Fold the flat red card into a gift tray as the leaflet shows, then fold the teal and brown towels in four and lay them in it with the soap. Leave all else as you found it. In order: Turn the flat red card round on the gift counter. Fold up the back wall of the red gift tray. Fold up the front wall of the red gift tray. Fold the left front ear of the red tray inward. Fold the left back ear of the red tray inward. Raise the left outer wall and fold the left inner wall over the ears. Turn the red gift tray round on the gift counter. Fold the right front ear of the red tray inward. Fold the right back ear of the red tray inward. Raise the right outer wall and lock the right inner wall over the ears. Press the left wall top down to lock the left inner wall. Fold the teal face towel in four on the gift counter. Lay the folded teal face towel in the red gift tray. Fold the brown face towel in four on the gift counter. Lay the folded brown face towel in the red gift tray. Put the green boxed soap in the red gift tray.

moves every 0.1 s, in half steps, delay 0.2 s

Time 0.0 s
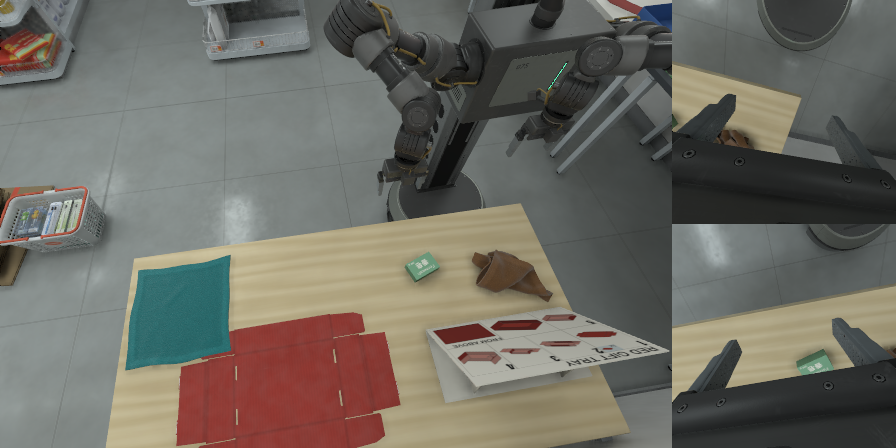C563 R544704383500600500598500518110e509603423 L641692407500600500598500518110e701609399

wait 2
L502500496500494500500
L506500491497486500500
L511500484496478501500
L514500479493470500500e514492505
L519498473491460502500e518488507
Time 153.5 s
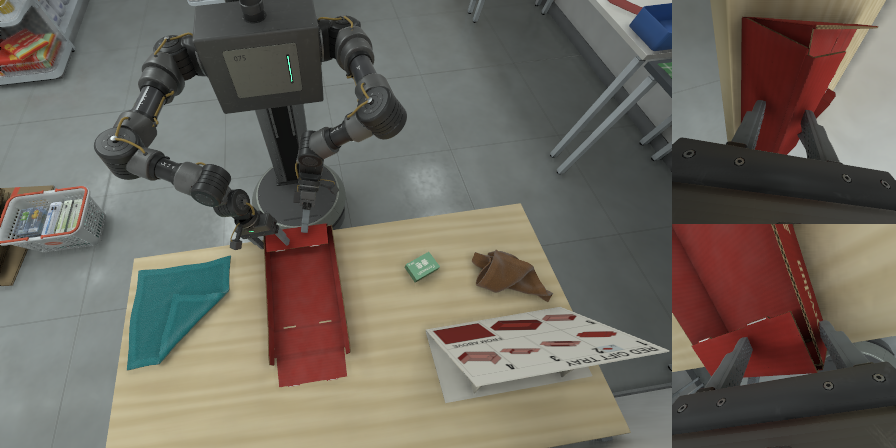C563 R448731350536592484407537503083e366654380 L470732363486557419509419442044e527647402

R501508502501500512500
R501510502500500510500
R500510500499498506500
R501512502
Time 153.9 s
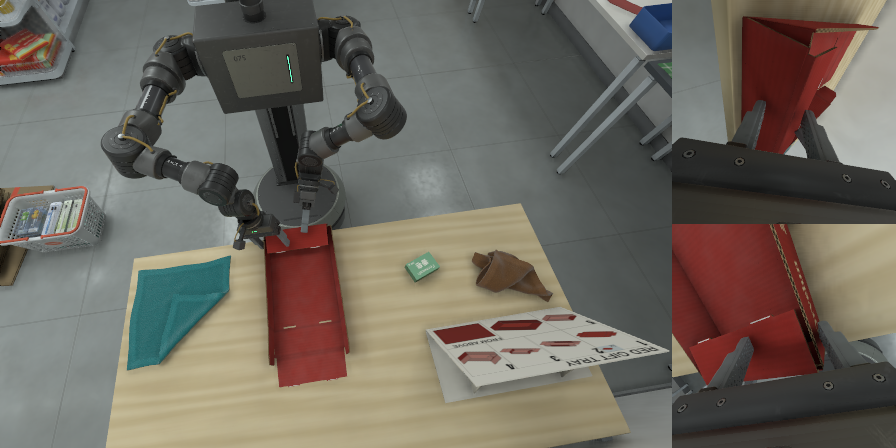C563 R448732350529594485405530503079e371653380 L470732363486557419509419442044e527647402

R500512503501498504500
R500514503500496503500
R501514502500496500500
R501514502502496499500
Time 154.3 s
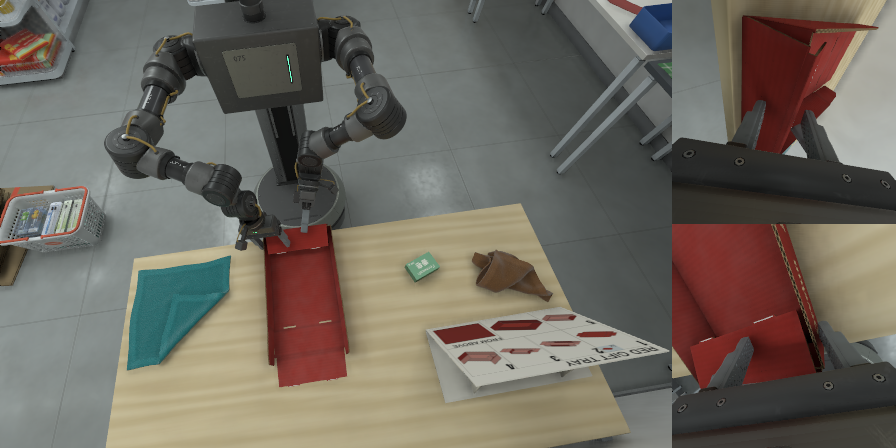C563 R448734350527595485404528501079e373653380 L470732362486557419509419442044e527647402

R501514502500494500500
R501514502
hold
R501510502501498502500
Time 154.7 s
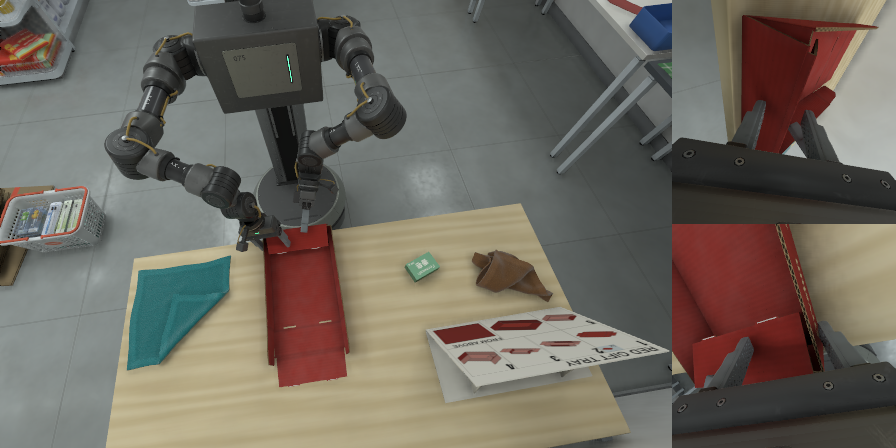C563 R448735351529595485404529498079e372654380 L470732363486557419509419442044e527647402

hold
hold
hold
hold
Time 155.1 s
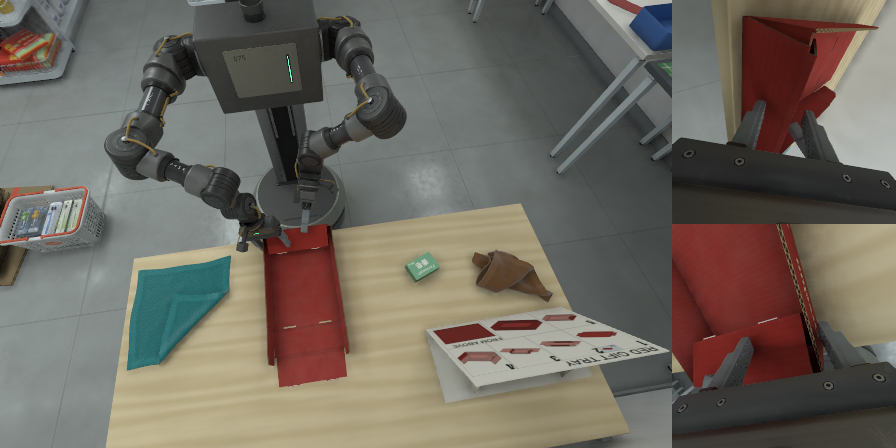C563 R448736351529595486404529498079e372654380 L470732363486557419509419442044e527647402

hold
hold
R501508502 L502502499504502502504
L500502497508504501510e529500508
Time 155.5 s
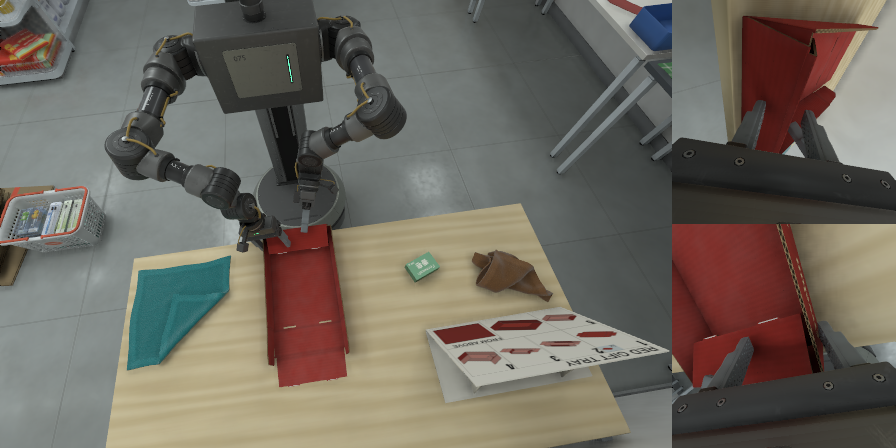C563 R448736351529595486404529498079e372654380 L470732363486557419509419442044e527647402

R501510502501496502500 L502500496514504502500
R501512502500494500500 L504502495521502504506
R500514503500494500500 L504500492525500503500
R500514503500494500500 L503500490528500504506
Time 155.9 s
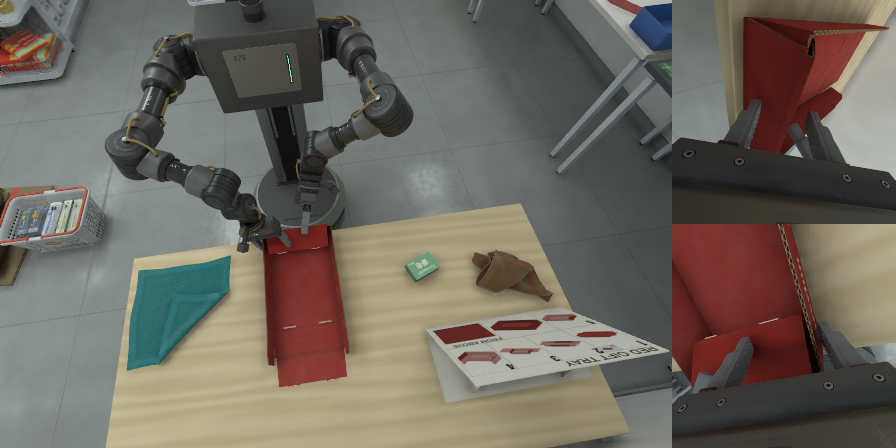C563 R448736351530595487404529496079e372655380 L470732362484563424508424435060e531646403

R501512504502494499500 L504502489531500504500
R501510504502494499500 L504504489532500506500
R501510504500494500500 L506504488531500504500
R500508503498494501500 L506504488531500504500e502488503
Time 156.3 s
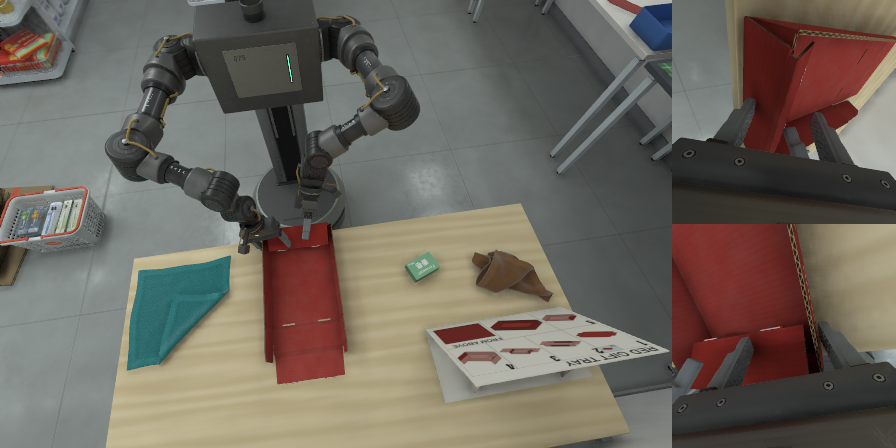C563 R448738351532594488405531493079e371656380 L471733360482578440510441420067e535642405

R498508504 L506506488531500504500e498492501
L506508491531500504500e493500498
R500506503 L505512494531498504500e492506496
L505514494531498504500e488508494
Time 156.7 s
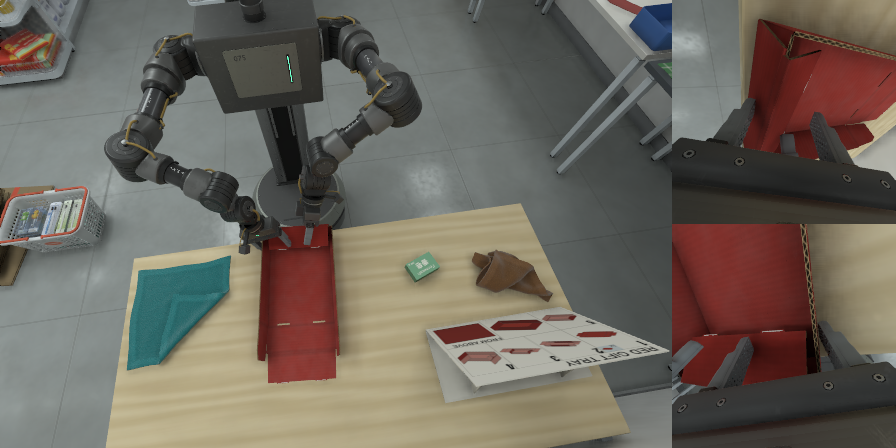C563 R448738351533594487406532490079e370657380 L472734359479589460512462408067e536640406

L505516494529500505500e484512492
L506518495525500503500
L508520497521498501500
L505520496518498501500
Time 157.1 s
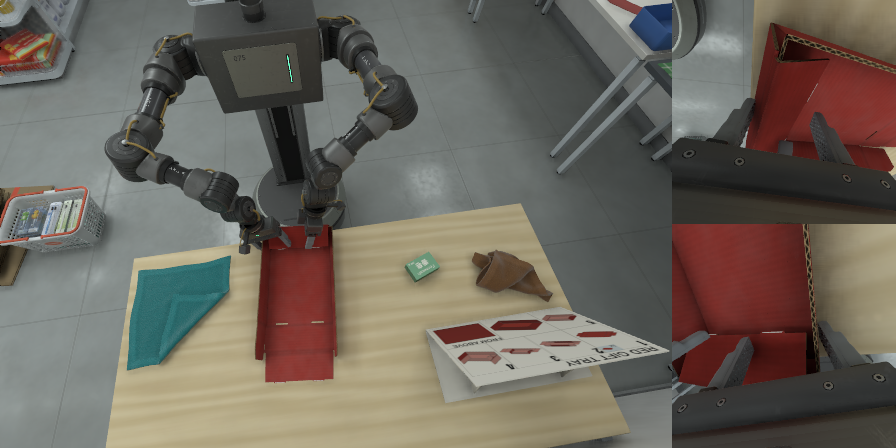C563 R448739351532594488406531490079e370657380 L472736358476595482512484402067e534641405

L505518496513500500500
L505514496504500499500
hold
L503504498499498498500
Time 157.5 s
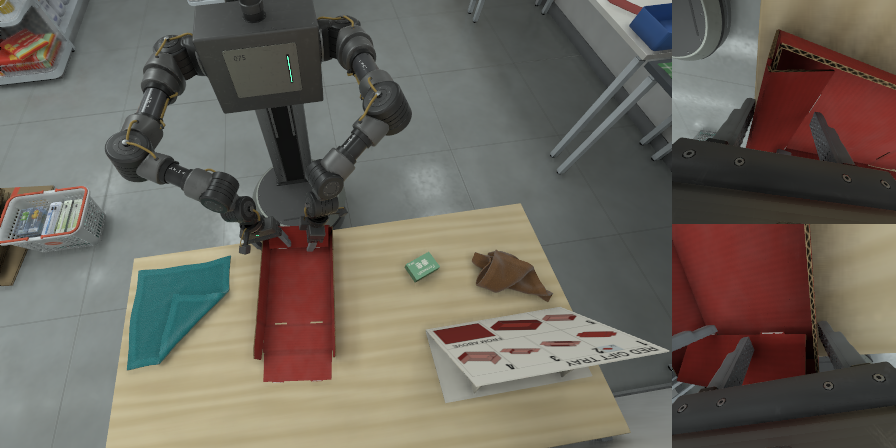C563 R448739351532594488406531490079e370657380 L473739358474596494512497401067e530644403

hold
hold
L498504501499500498493
L499504506500500500485
L499504508
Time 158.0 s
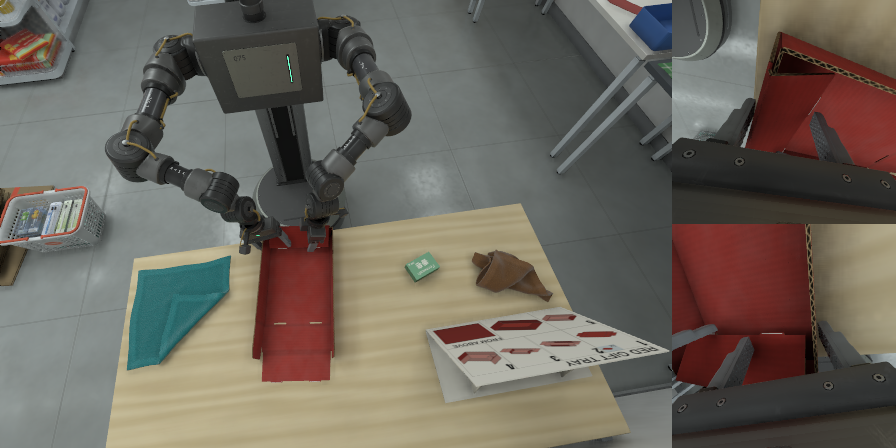C563 R448739351532594488405531490079e370657380 L474739358475597494513497401067e530645403

L499504508500500500478
L499504508
L499504508500500500470
R498490501 L499506508
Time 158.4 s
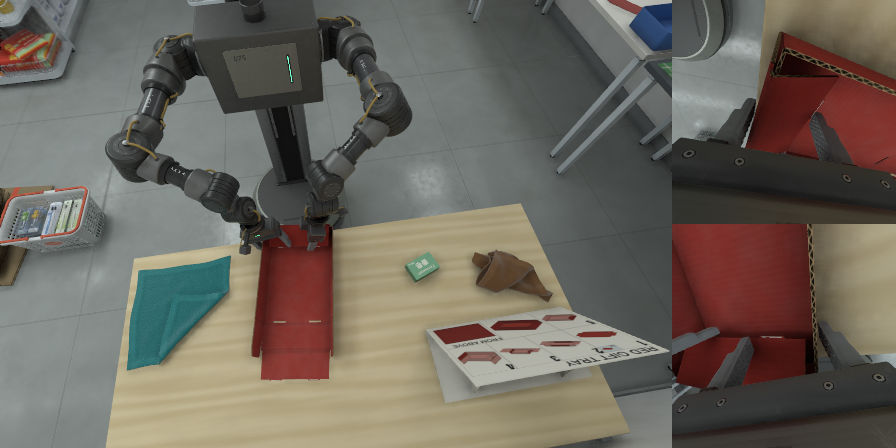C563 R448739351532594488405531490079e370657380 L473740359475597494513498401066e531645403

R498482501 L500508510502500499490
R497474500 L498512511502500499490
R496472501 L498512511500500500490
R496468501 L498512511500500500490
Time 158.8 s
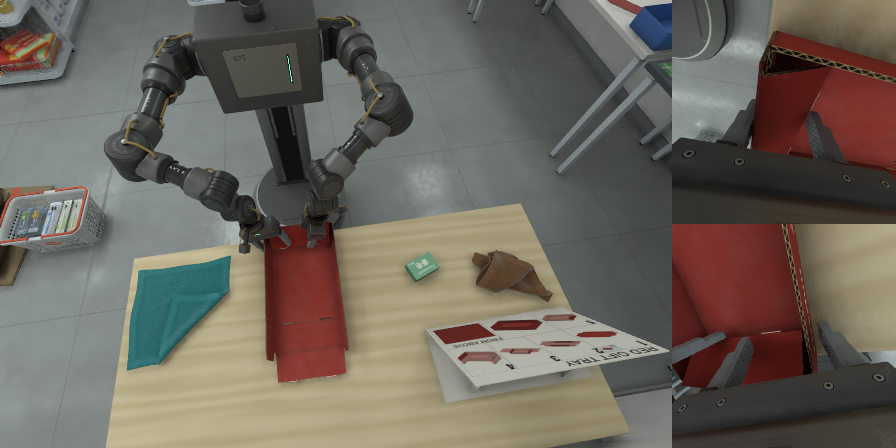C563 R448737352532594488405531490079e370656380 L473741361474597495513498401056e531645403

R497466502 L498512511502500499490
R496464501 L500510510502500499490
R494464502 L499508508500500500490
R496466501 L499508508500500500490
